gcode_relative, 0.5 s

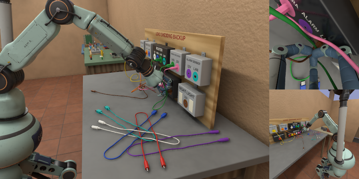R 679 -51 73, 64 10 -76, 31 -94 14, 4, tips 0 -12 133, 3 2 129, -12 6 134. Base. Camera 319 -869 424, 22 91 -35, 97 -25 -4

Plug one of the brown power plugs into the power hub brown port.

G91 G1 X-17.5 Y-0.2 Z-0.6 A0.0 B0.2 C0.1 S0.4
M100 (base) 0.3 0.2 0.0
